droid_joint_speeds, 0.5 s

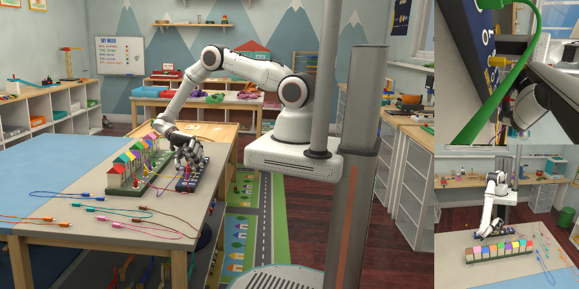R joints 5 68 76 -26 129 85, 461 87 811, -34 75 -57, -94 -32 14, 0, tips 24 52 154, 27 80 156, 9 64 89, -15 62 79, -31 60 72. Torso joints 576. Base. Camera -274 1303 1338, 43 -86 -28, -89 -45 2

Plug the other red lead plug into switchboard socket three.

[0.00, 0.01, 0.00, 0.01, -0.01, 0.01, 1.00, 0.000, 0.000, 0.000, 0.000, 0.000, 0.000, 0.000, 0.000, 0.000, 0.000, 0.000, 0.000, 0.000, 0.000, 0.000, 0.000, 0.000, 0.000, 0.000]
